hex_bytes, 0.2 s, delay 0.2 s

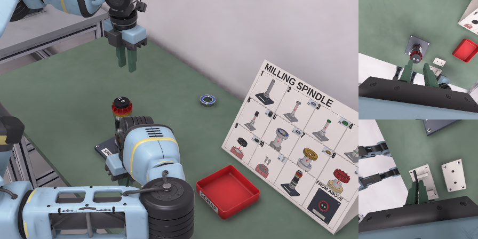R -138 933 835, -21 98 2, 83 17 52, 5. L -135 701 1069, 0 100 0, 76 0 -65, 28. Base. Camera 1006, 0 64 77, 100 -1 0

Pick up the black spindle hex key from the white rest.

8AA82C74B92C9138F8FFF800800800800800800BF0800800800
